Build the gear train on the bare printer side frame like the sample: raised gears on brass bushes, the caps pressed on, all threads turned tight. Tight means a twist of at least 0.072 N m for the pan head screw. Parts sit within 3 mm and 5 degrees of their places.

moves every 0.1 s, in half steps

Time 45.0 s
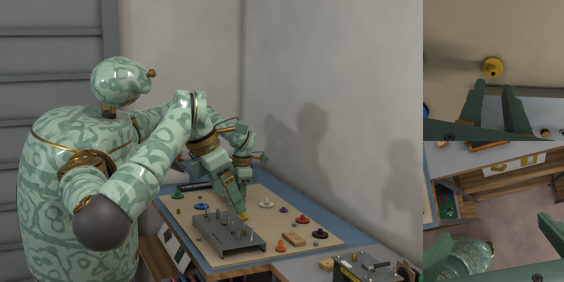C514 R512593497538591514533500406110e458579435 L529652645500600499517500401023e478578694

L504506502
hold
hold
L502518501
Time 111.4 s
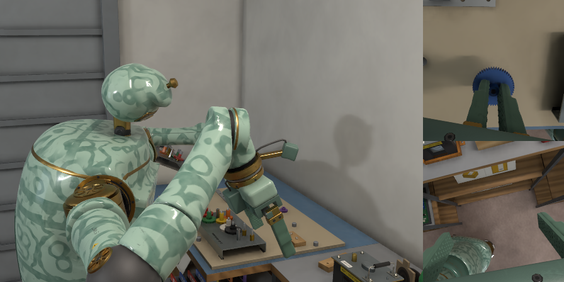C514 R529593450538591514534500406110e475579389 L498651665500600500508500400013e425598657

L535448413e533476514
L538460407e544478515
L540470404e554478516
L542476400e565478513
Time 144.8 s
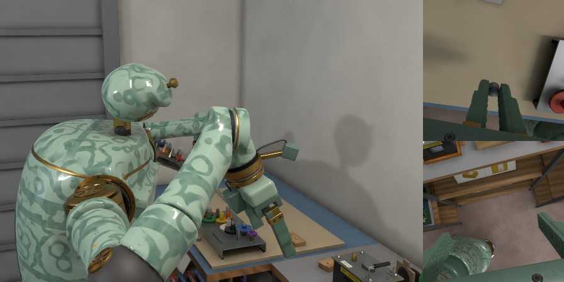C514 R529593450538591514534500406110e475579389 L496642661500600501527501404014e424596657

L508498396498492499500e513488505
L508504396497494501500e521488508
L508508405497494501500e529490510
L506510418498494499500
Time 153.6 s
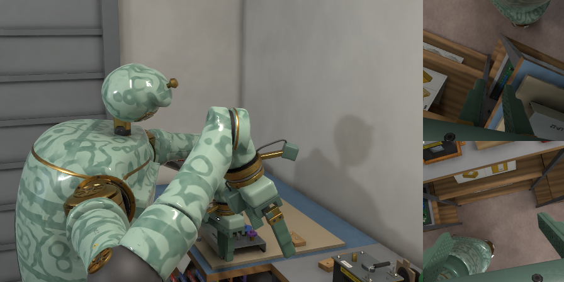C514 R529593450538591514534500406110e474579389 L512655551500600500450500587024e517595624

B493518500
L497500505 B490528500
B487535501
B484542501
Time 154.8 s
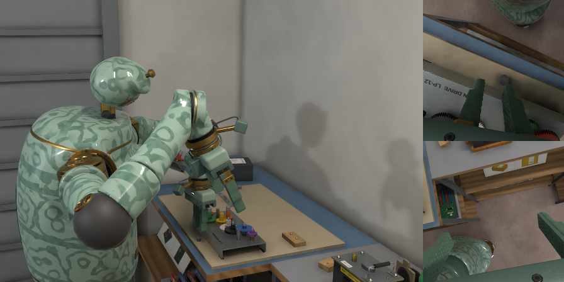C514 R512593499538591514534500406110e457579437 L494655600500600500450501587024e498595673

B495513500
hold
hold
hold
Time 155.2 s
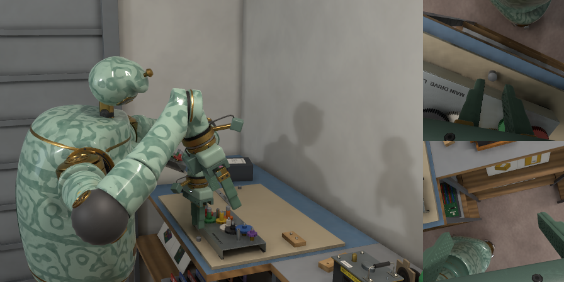C514 R510594502538591514534500406110e456579441 L493655603500600500450500587024e497595676

hold
hold
hold
hold
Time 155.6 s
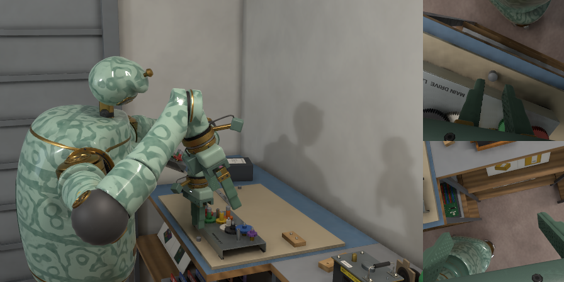C514 R510593502538591514534500406110e456579441 L492655603500600500450500587024e497595676

L500526500
L502550501
L502554501
L502542501
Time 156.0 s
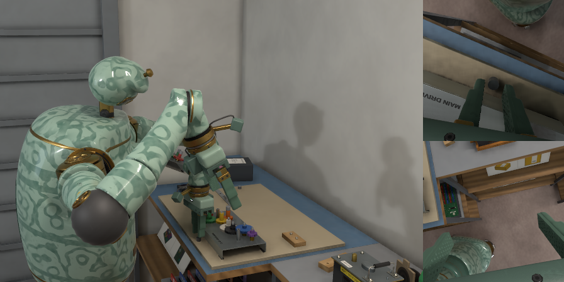C514 R510593502538591514534500406110e456579441 L493663603500600500450500586024e496602676

L500522500
hold
hold
L498498499500500500476
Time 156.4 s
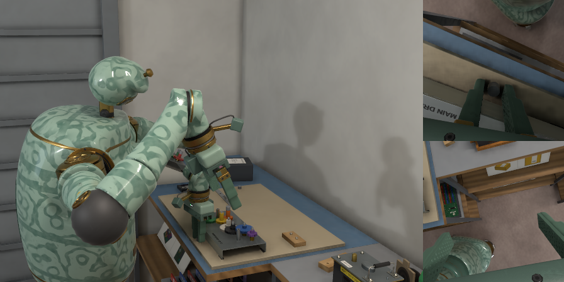C514 R510593502538591514534500406110e456579441 L493666603500600500450500587024e495604676

hold
hold
hold
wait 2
L500466500
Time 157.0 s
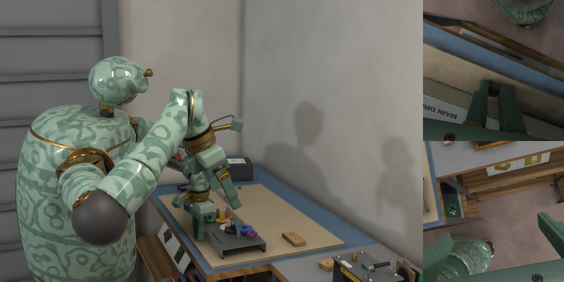C514 R510593502538591514534500406110e456579441 L493665603500600500450500587014e496604676

L503432499
L518416496
L536420491
L559434485
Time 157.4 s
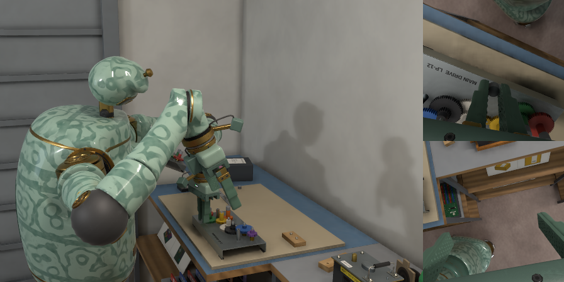C514 R510593502538591514534500406110e456579441 L498648602500600500450500587014e498591675

L574450482
L584468480
L590482478
L584496480501500498500e515514465
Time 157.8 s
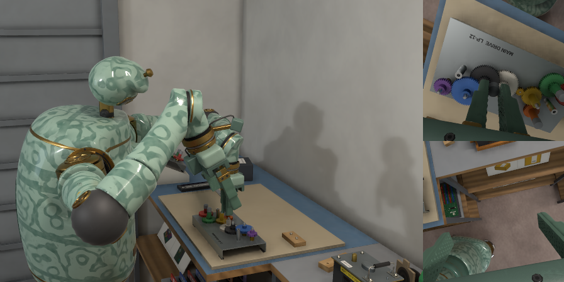C514 R510593502538591514534500406110e456579441 L517642598499600500450500587014e501587670

L573508483e514520469
L556514488
L538516492
L518510496
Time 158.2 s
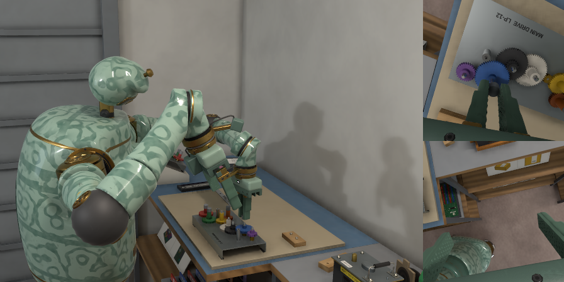C514 R510593502538591514534500406110e456579441 L528645595500600500450499587014e503590664

hold
hold
L499500502
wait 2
L500502500
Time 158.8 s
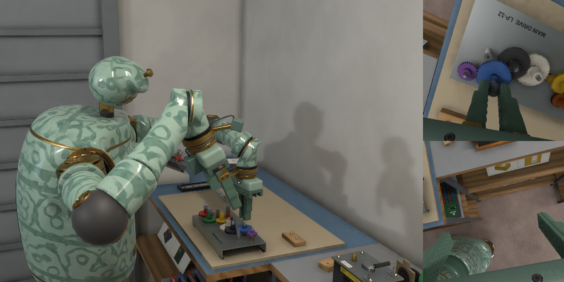C514 R510593502538591514534500406110e456579441 L528645595500600500450500587014e503590664

L498506499
L498510499
L497512501
L499510502
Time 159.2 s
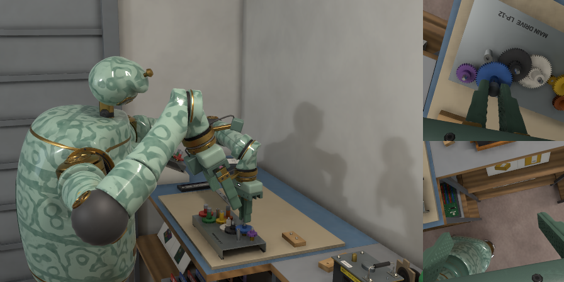C514 R510593502538591514534500406110e456579441 L528647595500600500450500587014e503592663

L499510502
L500508500
L500506500
hold
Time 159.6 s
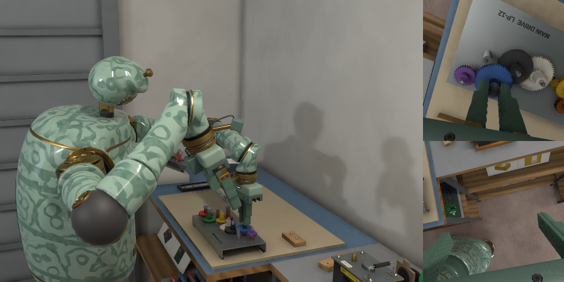C514 R510593502538591514534500406110e456579441 L528649595500600500450500587014e503593663

hold
hold
L500508500
L500514500
L499518502
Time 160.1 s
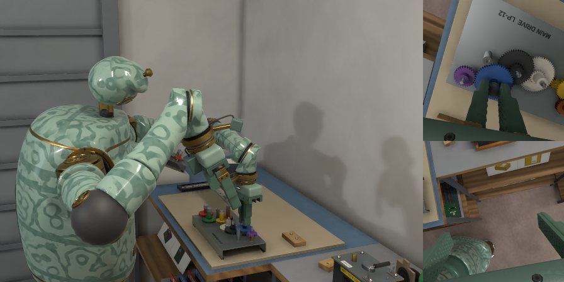C514 R510593502538591514534500406110e456579441 L528649595500600500450500587014e503594663

L499524502
L499526502
hold
hold
L500506500
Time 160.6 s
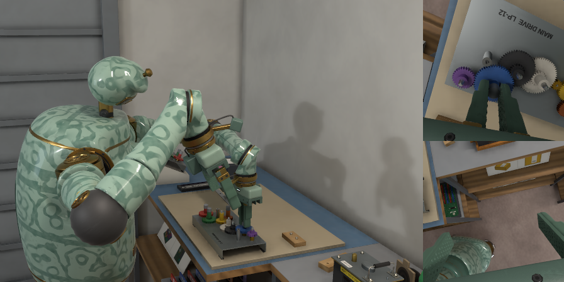C514 R510593502538591514534500406110e456579441 L528651595501600500450500587014e503595664

L499500502499500502510
L500498500500500500507
L498498499500500500500
hold
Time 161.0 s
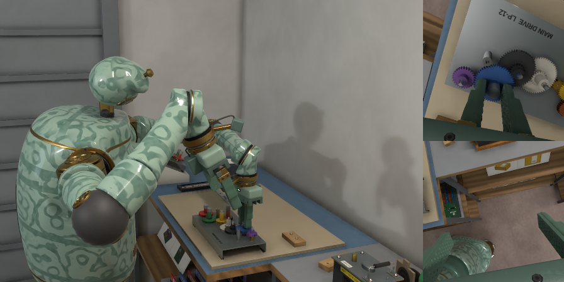C514 R510593502538591514534500406110e456579441 L528651595500600500450500587021e503594663

L500496500
L500482500
L500470504
L499472524
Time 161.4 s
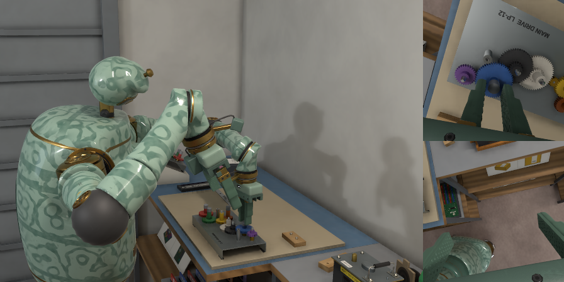C514 R510593502538591514534500406110e456579441 L528647595500600500450500587021e503592664

L501478552500500500504
L503482578
L503484596
L502488602
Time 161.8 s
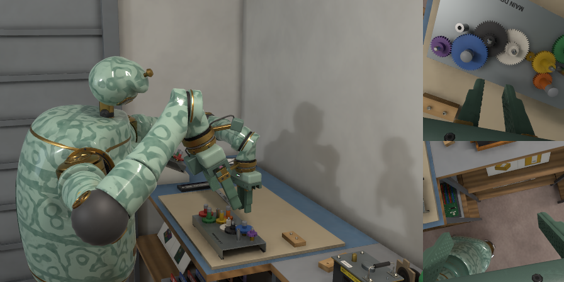C514 R510593502538591514534500406110e456579441 L528643611500600500450500587025e497590676

L502490602
L504494603
L504494603
L504496603
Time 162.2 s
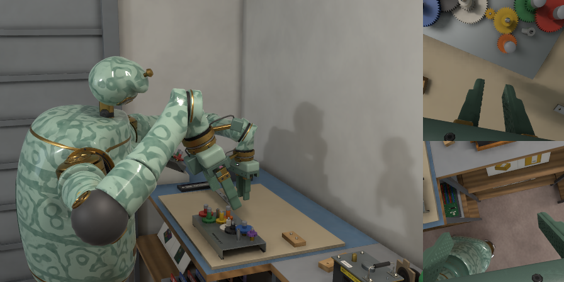C514 R510593502538591514534500406110e456579441 L529642633500600500450500587025e485590691

L504498603
L504498603
L504500603
L504502603
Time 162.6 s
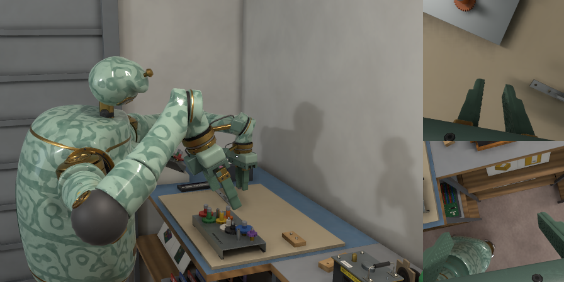C514 R510593502538591514534500406110e456579441 L530641655500600500450500587025e473591701

L504504603
L504506603
L504508603
L504510603
